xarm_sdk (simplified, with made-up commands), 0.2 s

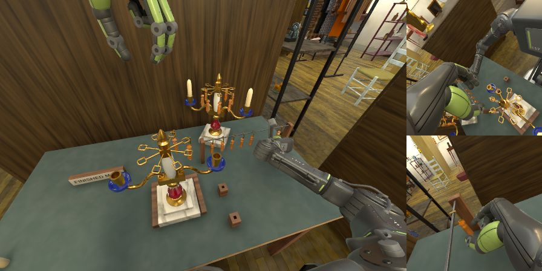R 528 -504 71, 78 -37 -50, -43 -90 0, 12, tips 15 28 124, 16 65 125, 6 43 73, -10 40 65, -21 39 59. L 383 1 506, 0 0 -100, 36 93 0, 36, tips 15 -21 124, 24 -72 125, 6 -73 125, -10 -40 66, -21 -39 60. Base. Head -15 42. Camera 103 -24 571, 72 -19 -67, -26 -97 0
right.set_servo_cartesian([528.5, -504.1, 71.5, 179.8, -60.1, -25.1])
right.set_gripper_position(103)
right.move_thumb(15.4, 27.7, 123.8)
right.move_index(15.9, 65.2, 124.5)
right.move_middle(5.9, 43.5, 73.2)
right.move_ring(-9.7, 40.4, 65.4)
right.move_little(-21.2, 39.1, 58.9)
left.set_servo_cartesian([383.0, 1.3, 506.3, -179.9, -0.1, 158.7])
left.set_gripper_position(321)
left.move_thumb(15.1, -21.1, 124.3)
left.move_index(23.6, -71.9, 125.0)
left.move_middle(6.5, -72.6, 125.1)
left.move_ring(-9.8, -40.1, 66.1)
left.move_little(-21.4, -39.2, 59.8)
base.move(0.0, 0.0, 0.0)
head.move(-15.0, 41.9)

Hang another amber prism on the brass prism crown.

right.set_servo_cartesian([537.0, -508.1, 68.0, 179.7, -60.1, -25.1])
right.set_gripper_position(91)
right.move_thumb(14.9, 30.3, 123.2)
right.move_index(15.9, 64.5, 124.1)
right.move_middle(6.3, 43.7, 74.0)
right.move_ring(-10.3, 40.5, 65.6)
right.move_little(-21.5, 38.7, 59.4)
left.set_servo_cartesian([382.6, 1.2, 506.7, -179.9, -0.1, 158.7])
left.set_gripper_position(323)
left.move_thumb(15.1, -21.3, 124.2)
left.move_index(23.6, -71.8, 125.1)
left.move_middle(6.5, -72.5, 125.2)
left.move_ring(-9.9, -40.1, 66.3)
left.move_little(-21.2, -39.2, 59.8)
base.move(-0.1, 0.0, 0.0)
